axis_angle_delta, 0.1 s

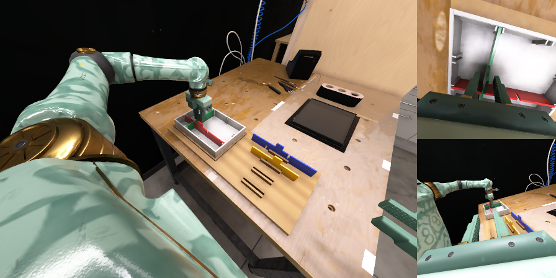R 378 -101 227, 11 99 1, 99 -11 -1, 30. L 456 440 58, 0 0 -100, 0 -100 0, 30. Base. Head 46 48. Camera 139 56 468, 47 48 -74, 72 -70 0

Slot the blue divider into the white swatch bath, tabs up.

right position: 0.0 0.0 0.0
left position: 0.0 0.0 2.2
